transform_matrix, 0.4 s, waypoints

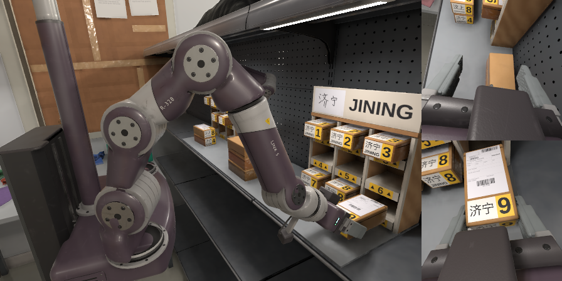R 525 -259 52, 80 14 -59, 16 -99 -1, 73. L 529 315 193, -3 77 -63, 100 8 5, 91. Base. Camera 126 -643 423, 23 92 -31, 96 -26 -6
right matrix: 0.581 0.162 0.798 0.525 0.084 -0.987 0.139 -0.259 0.810 -0.014 -0.586 0.052; gripper: 0.073
left matrix: -0.089 0.996 -0.025 0.529 0.631 0.076 0.772 0.315 0.771 0.053 -0.635 0.193; gripper: 0.091
base: 0.000 0.000 0.000

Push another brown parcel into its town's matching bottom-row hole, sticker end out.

right matrix: 0.580 0.162 0.798 0.525 0.084 -0.987 0.139 -0.259 0.810 -0.014 -0.586 0.052; gripper: 0.070
left matrix: -0.174 0.978 -0.115 0.583 0.797 0.208 0.567 0.282 0.579 0.007 -0.816 0.133
